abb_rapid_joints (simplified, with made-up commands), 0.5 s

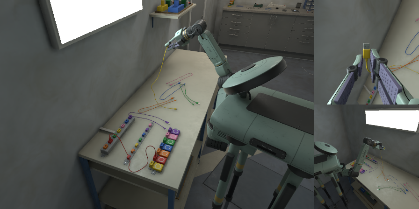R joints 73 117 -40 72 -83 90 70, 744 -227 1337, 80 7 -59, -47 -54 -70, 15. Torso joints 586. Base. Camera -64 833 1810, 53 -62 -57, -76 -65 -1
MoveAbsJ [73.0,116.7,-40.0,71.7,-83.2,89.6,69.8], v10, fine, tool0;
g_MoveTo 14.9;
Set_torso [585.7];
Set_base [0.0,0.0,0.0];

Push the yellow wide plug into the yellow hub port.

MoveAbsJ [70.7,116.7,-33.8,66.4,-83.3,82.4,43.4], v150, fine, tool0;
g_MoveTo 12.2;
Set_base [0.0,-0.1,0.0];
